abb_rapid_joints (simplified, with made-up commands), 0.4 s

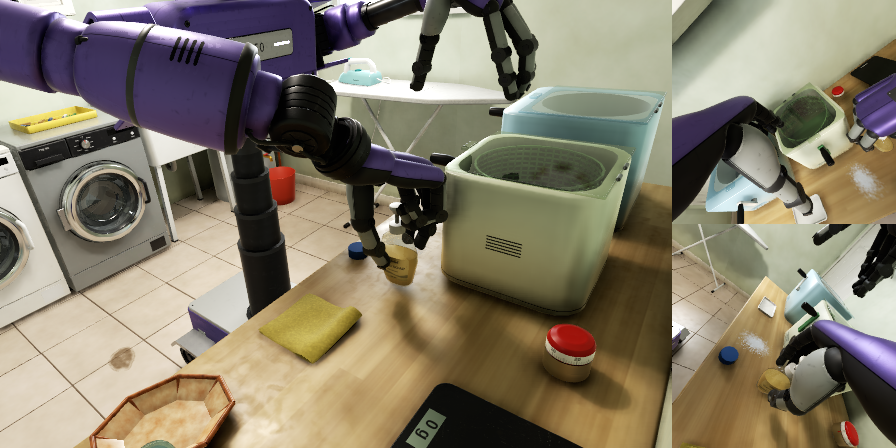R joints -58 130 51 99 142 -38 -63, 764 -278 83, 11 9 -99, 19 98 11, 58, tips 26 40 218, 42 124 220, 11 124 219, -17 70 116, -37 69 104. L joints 109 13 -78 93 69 -98 77, 764 -34 327, 0 0 -100, -100 0 0, 168, tips 26 19 216, 37 -182 218, 7 -183 219, -22 -184 213, -49 -181 180. Torso joints 413. Camera 1149 -890 515, -58 67 -47, 78 62 -7
T_ROB_R: MoveAbsJ [-58.1,130.5,51.2,98.7,142.1,-38.2,-62.7], v10, fine, tool0;
T_ROB_R: g_MoveTo 58.2;
T_ROB_R: Set_thumb [26.2,39.5,217.6];
T_ROB_R: Set_index [41.7,124.1,219.7];
T_ROB_R: Set_middle [10.6,123.8,218.9];
T_ROB_R: Set_ring [-17.5,70.3,115.5];
T_ROB_R: Set_little [-37.4,68.7,104.2];
T_ROB_L: MoveAbsJ [109.5,12.8,-77.8,93.1,68.6,-97.8,76.6], v10, fine, tool0;
T_ROB_L: g_MoveTo 168.0;
T_ROB_L: Set_thumb [26.4,18.5,216.2];
T_ROB_L: Set_index [36.8,-182.5,218.3];
T_ROB_L: Set_middle [7.0,-183.0,219.2];
T_ROB_L: Set_ring [-21.9,-183.9,212.8];
T_ROB_L: Set_little [-49.0,-180.8,180.0];
Set_torso [413.0];

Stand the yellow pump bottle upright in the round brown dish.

T_ROB_R: g_MoveTo 22.8;
T_ROB_R: Set_thumb [26.2,49.6,217.7];
T_ROB_R: Set_index [41.7,104.6,219.8];
T_ROB_R: Set_middle [10.6,107.2,219.1];
T_ROB_R: Set_ring [-17.0,70.5,115.7];
T_ROB_R: Set_little [-36.9,68.8,104.3];
